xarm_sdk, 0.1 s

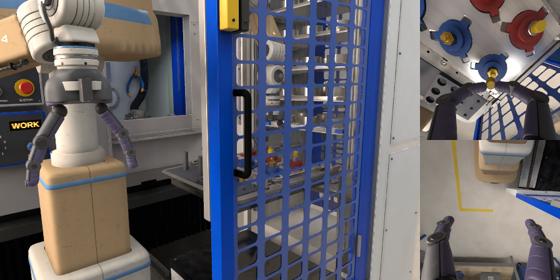R 340 -64 183, 0 0 -100, 0 100 0, 126, tips 0 -74 146, 0 74 147. L 132 561 91, 0 0 -100, 74 68 0, 11, tips 0 16 130, 0 -12 130. Base. Camera 833 -186 304, -80 58 -17, 59 81 -2
right.set_servo_cartesian([339.8, -64.4, 183.4, -180.0, -0.2, -179.9])
right.set_gripper_position(850)
right.move_thumb(0.0, -74.4, 146.1)
right.move_index(0.0, 73.6, 146.7)
left.set_servo_cartesian([131.7, 561.3, 91.0, -179.9, 0.1, 132.6])
left.set_gripper_position(77)
left.move_thumb(0.0, 15.6, 129.9)
left.move_index(0.0, -12.4, 130.4)
base.move(0.0, 0.0, 0.0)

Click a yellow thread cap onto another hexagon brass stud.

right.set_servo_cartesian([339.7, -64.7, 183.4, -180.0, -0.2, -179.9])
left.set_servo_cartesian([133.2, 566.3, 89.6, -180.1, -0.1, 132.6])
left.set_gripper_position(0)
left.move_thumb(0.0, 11.8, 127.9)
left.move_index(0.0, -6.5, 127.5)
base.move(0.0, 0.2, 0.0)
